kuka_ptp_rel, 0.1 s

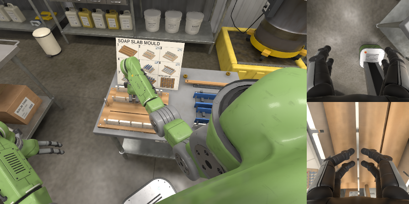R joints 4 13 43 45 135 127 -10, 579 -234 56, -2 0 -100, -77 64 2, 15, tips 19 -15 147, 18 16 146, -18 15 147, -18 -16 146. L joints 10 -20 78 54 121 146 -159, 477 268 128, 0 0 -100, 0 -100 0, 126, tips 18 74 147, 18 -74 147, -18 -74 147, -18 74 147. Torso joints 739. Base. Head -33 55. Camera 94 -39 766, 48 -31 -82, -55 -84 0

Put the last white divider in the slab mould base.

R: PTP_REL {A1 0.01, A2 -0.37, A3 1.52, A4 -0.09, A5 -1.12, A6 1.75, A7 -1.13}
R: GRIP(14.3)
